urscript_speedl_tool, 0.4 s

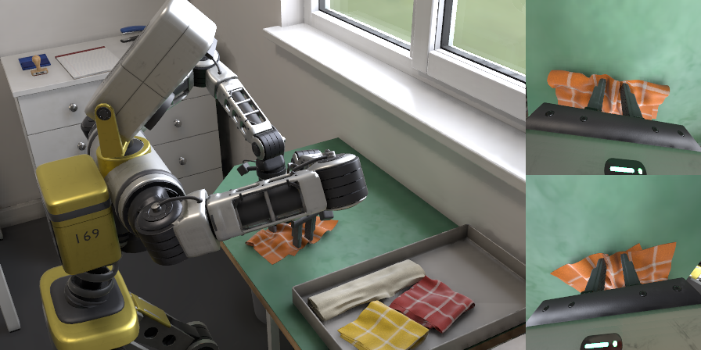R 51 859 1172, -6 99 8, -76 1 -65, 27. L -6 860 1238, 7 99 -8, 76 0 65, 27. Base. Camera 875, -3 50 86, 100 5 0

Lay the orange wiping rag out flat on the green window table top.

speedl(in_tool([-0.002, 0.000, -0.002, -0.02, -0.01, 0.00]), a=5) # right
rq_move(158) # right
speedl(in_tool([0.000, 0.000, 0.000, 0.00, 0.00, 0.00]), a=5) # left
rq_move(158) # left
set_base([0.000, 0.000, 0.000])
